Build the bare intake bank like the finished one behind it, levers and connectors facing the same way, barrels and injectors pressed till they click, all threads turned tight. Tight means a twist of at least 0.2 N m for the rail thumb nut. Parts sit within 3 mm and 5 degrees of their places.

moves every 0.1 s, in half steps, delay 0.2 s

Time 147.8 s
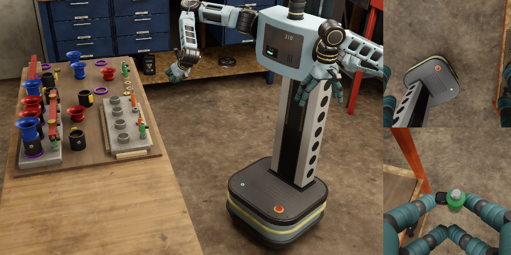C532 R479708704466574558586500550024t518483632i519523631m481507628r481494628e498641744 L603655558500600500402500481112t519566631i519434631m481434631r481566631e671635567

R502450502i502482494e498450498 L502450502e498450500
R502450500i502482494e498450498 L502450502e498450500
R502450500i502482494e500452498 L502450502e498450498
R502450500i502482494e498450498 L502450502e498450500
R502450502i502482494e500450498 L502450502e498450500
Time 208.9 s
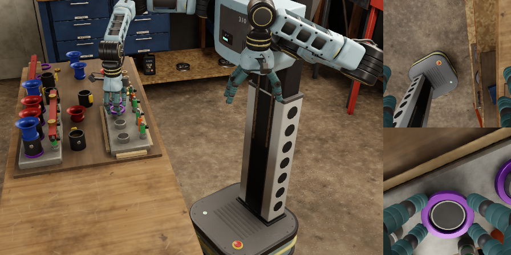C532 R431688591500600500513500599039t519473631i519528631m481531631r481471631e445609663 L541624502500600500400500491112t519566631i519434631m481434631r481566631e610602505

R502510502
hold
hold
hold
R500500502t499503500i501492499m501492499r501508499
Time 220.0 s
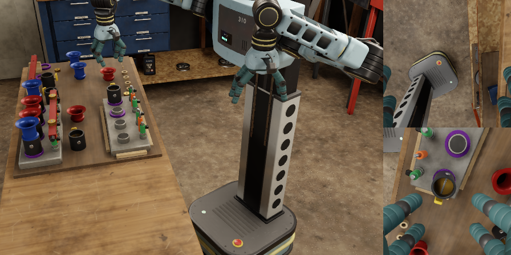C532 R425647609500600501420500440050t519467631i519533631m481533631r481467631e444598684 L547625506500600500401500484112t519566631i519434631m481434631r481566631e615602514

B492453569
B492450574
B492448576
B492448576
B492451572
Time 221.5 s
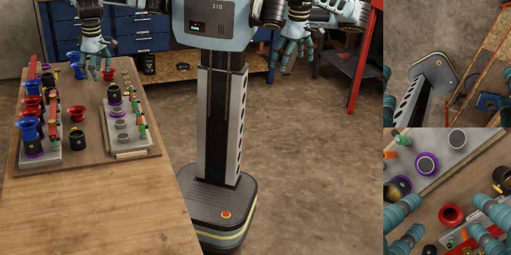C532 R420647583500600500462500408050t519467631i519533631m481533631r481467631e399598657 L577624556500600500423500436112t519566631i519434631m481434631r481566631e632602597

R497538505e500536498 L497534505e500536500
R498548502e501550496 L500548502e498550498
R500546500e500552498 L500546500e496550497
R502534500e500538498 L502534500e496536497
hold
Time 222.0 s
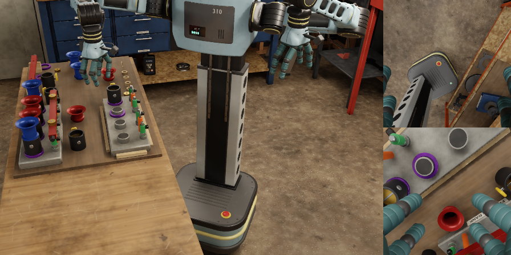C532 R419654583500600500462500408050t519467631i519533631m481533631r481467631e399605657 L577631556500600500423500436112t519566631i519434631m481434631r481566631e632609598

R501504504
hold
hold
L500500502
hold
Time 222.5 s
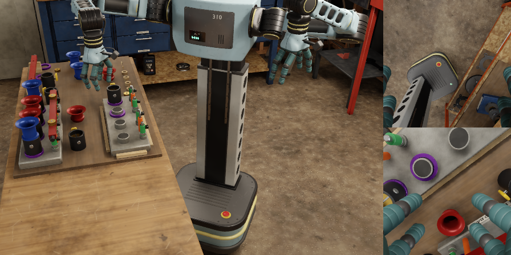C532 R420657583500600500462500408050t519467631i519533631m481533631r481467631e399607657 L577634556500600500423500436112t519566631i519434631m481434631r481566631e632612598

R497500504
R487496512500504500500
R473496523500508500500t499499500i500501500m500501500r500499500
R444500543500518500500
R417508562500526500500
R396516578500532500500
R386522586500534500500
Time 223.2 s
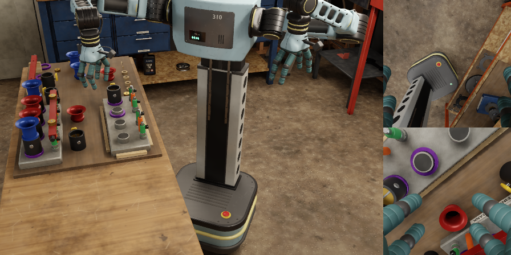C532 R412657589500600500454500411051t518466631i519534631m481534631r481466631e397610664 L577634556500600500423500436112t519566631i519434631m481434631r481566631e632612598

R381528589500536500500
R381532589502536500500
R381538588502536502500
R381542588502536502500
R386548586502534502500
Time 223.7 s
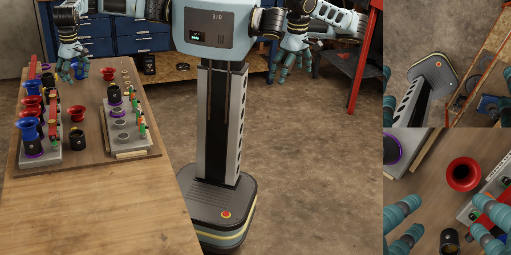C532 R387663607501600500433500426051t518466631i519534631m481534631r481466631e396617682 L577634557500600500423500436112t519566631i519434631m481434631r481566631e632612598

R391552583500534502500
R405554572500530502500
R425554558500524502500
R449548538502514502500
R473538523502508502500
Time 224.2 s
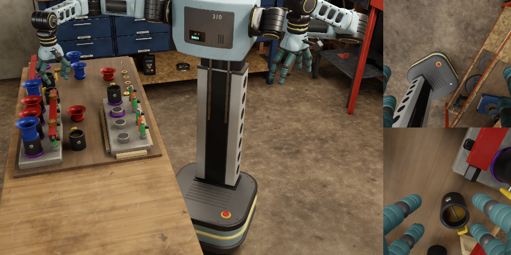C532 R367672621501600499419500442052t518466631i519534631m481534631r481466631e397621692 L577634557500600500423500436112t519566631i519434631m481434631r481566631e632612598

R490522510
hold
hold
hold
hold
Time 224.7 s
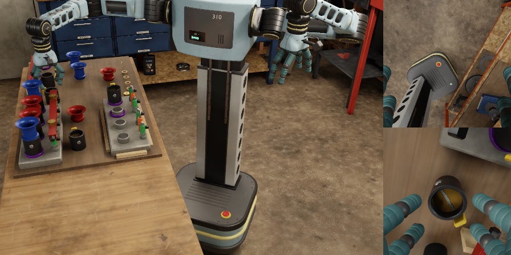C532 R362679625500600500416500446052t518466631i519534631m481534631r481466631e397621693 L577634557500600500423500436112t519566631i519434631m481434631r481566631e632612597

hold
R502498500
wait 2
R502504500500490500500
R502510498500478500500
R502514498500470500500
R502518500500468500500
R502524500500478500500
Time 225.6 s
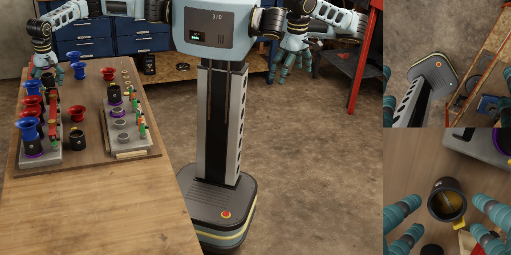C532 R362680625500600500421500438052t518466631i519534631m481534631r481466631e397621693 L577634557500600500423500436112t519566631i519434631m481434631r481566631e632612598

R502530502
R502530500
R502528502t500506500i500494500m500494500r500506500
R504520503t500504500i500494499m500494499r500506499
R502512502t500516496i500475493m500475493r500525493
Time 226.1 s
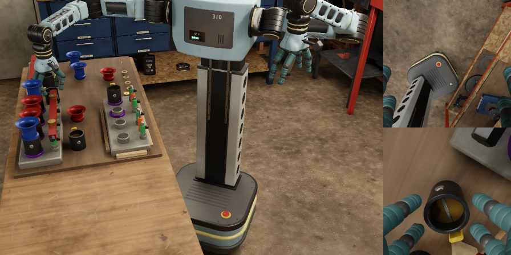C532 R362686625500600500428500431047t518469631i519532631m481532631r481468631e397622692 L577634557500600500423500436112t519566631i519434631m481434631r481566631e632612598

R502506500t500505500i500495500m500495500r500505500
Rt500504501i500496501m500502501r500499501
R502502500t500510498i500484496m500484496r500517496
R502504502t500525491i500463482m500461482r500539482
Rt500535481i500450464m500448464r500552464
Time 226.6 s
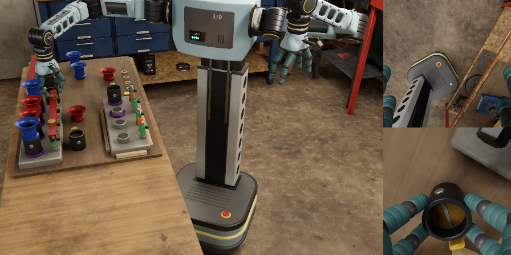C532 R362687625500600500428500431032t518476631i519524631m481526631r481475631e397622692 L577634557500600500423500436112t519566631i519434631m481434631r481566631e632612598

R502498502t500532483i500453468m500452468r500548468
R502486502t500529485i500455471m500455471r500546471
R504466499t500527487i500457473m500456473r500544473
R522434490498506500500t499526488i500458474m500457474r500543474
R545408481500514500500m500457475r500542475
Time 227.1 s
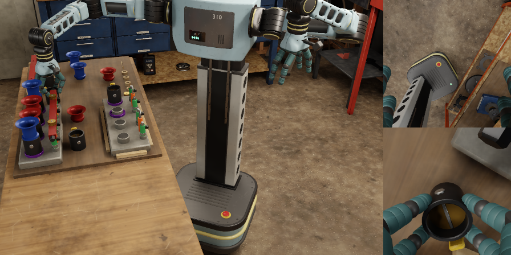C532 R362685624500600500428500431026t520479629i519522630m481524630r481476630e397622692 L576634556500600500423500436112t519566631i519434631m481434631r481566631e632612597

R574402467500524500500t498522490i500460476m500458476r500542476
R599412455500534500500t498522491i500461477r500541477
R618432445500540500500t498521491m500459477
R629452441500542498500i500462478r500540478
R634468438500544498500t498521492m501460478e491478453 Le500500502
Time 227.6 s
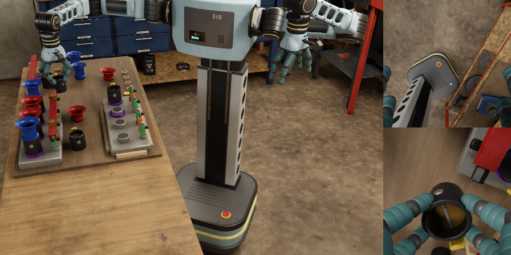C532 R377669617500600500417499445026t520479629i519522630m481524630r481475630e397620691 L577634557500600500423500436112t519566631i519434631m481434631r481566631e632612597

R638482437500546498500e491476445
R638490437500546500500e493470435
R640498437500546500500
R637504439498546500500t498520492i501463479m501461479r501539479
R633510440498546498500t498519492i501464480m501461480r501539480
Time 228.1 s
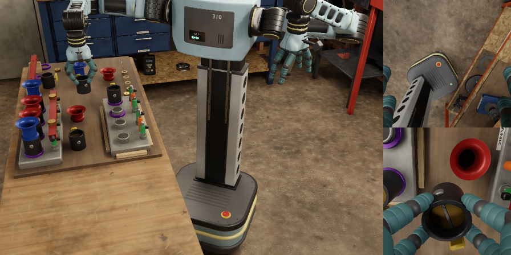C532 R405665604499600500403499474026t520479629i519522630m481524630r481475630e395615679 L577634557500600500423500436112t519566631i519434631m481434631r481566631e632612597

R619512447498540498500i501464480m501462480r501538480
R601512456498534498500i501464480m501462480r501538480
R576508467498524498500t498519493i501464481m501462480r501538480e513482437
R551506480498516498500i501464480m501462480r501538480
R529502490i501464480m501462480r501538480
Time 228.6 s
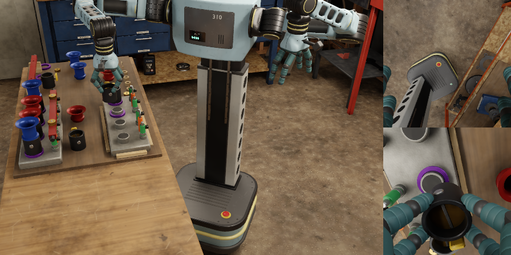C532 R430668592500600500400500502026t520479629i519522630m481524630r481475631e397611662 L577634556500600500423500436112t519566631i519434631m481434631r481566631e632612598

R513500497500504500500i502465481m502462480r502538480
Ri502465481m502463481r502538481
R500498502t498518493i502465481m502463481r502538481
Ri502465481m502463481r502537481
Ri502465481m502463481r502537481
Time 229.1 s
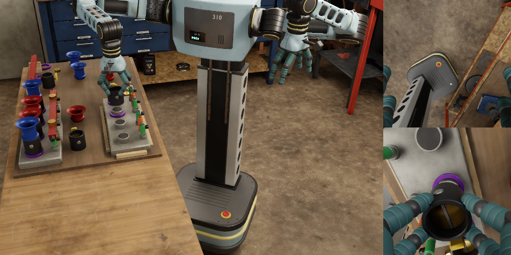C532 R432668591500600500400500505026t520479629i519522630m481524630r481475631e398610659 L577634556500600500423500436112t519566631i519434631m481434631r481566631e632612597

Ri502465481m502463481r502538481
Ri502465481m502463480r502538480
R499498504i502465481m502463480r502538480
Ri502465480m502463480r502538480
Ri502465480m502462480r502538480
Ri502465481m502462480r502538480
Rt497519493i503465481m503462480r503538480
Ri503464481m503462480r503539480
Ri503464481m503462480r503539480
R500506500i503465481m503462480r503538480
R500518498502502498500t498519493i503465481m503462480r503538480
R498530498504504499500i503465481m503462480r503538480
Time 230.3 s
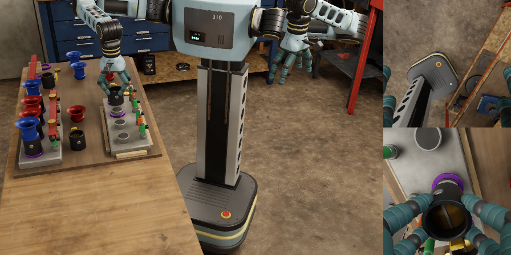C532 R432668591500600500400500505027t520479629i519521630m481524630r481475631e398610660 L577634556500600500423500436112t519566631i519434631m481434631r481566631e632612597

R500536500i503465481m503462480r503538480
R500534502i503465481m503463480r503538480
R500528502i503465481m503463480r503538480
R500522502i503465481m503463480r503538480
R500518502i503465481m503463480r503538480
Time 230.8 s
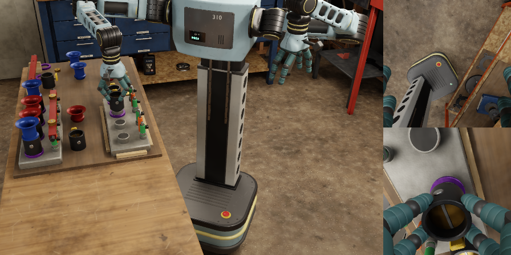C532 R432675591500600502400500507027t520479629i519521630m481524630r481475631e398612658 L577634556500600500423500436112t519566631i519434631m481434631r481566631e632612597

R500516502i503465481m503463480r503538479
R500518502i503465481m503463480r503538479
R500520502i503465481m503463480r503538479
R500522502i503465481m503462480r503539479
R500524502i503464480m503461480r503540479
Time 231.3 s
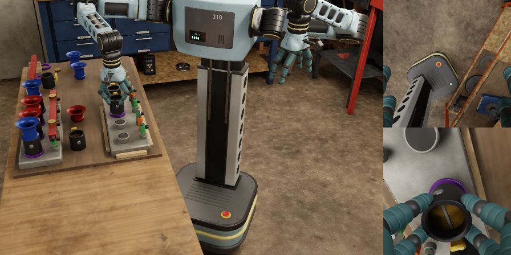C532 R432677591500600502400500507027t520479629i519521630m481524630r481475630e398613658 L577634557500600500423500436112t519566631i519434631m481434631r481566631e632612597

Rt499523490i500463479
R500514502
R502508500
R502502500
R502498500
